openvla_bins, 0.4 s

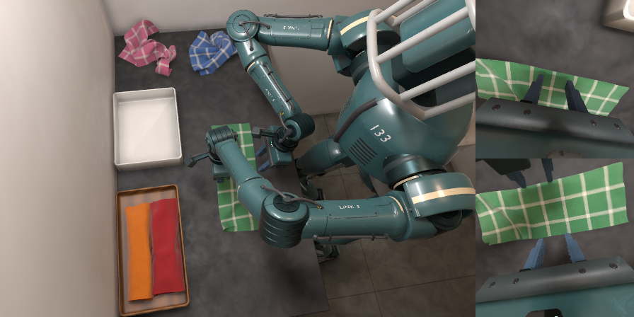R 71 8 1108, -41 42 81, -15 -90 40, 40. L -54 40 1103, -6 42 91, -10 -91 41, 43. Camera 1063, 6 -42 -91

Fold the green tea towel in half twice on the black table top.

129 132 129 128 127 128 92 128 126 131 128 124 123 99
